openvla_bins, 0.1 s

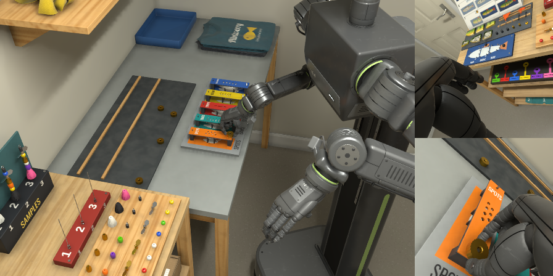R 79 -17 1625, 2 75 66, -95 -19 24, 14, tips 12 20 104, 13 55 105, 5 38 54, -8 34 49, -18 34 44. L 163 172 935, 2 74 67, 91 -29 29, 81, tips 13 10 103, 18 -89 104, 3 -90 105, -11 -90 102, -24 -88 86. Base. Camera 1963, -2 -74 -67

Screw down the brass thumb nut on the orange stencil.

128 127 128 129 104 108 49 128 128 128 128 128 128 128 128 128 128 128 128 128 128 128 128 128 128 128 128 128 255 128 128 128 128 128 128 128 128 128 128 128 128 128 128 128 128 128 128
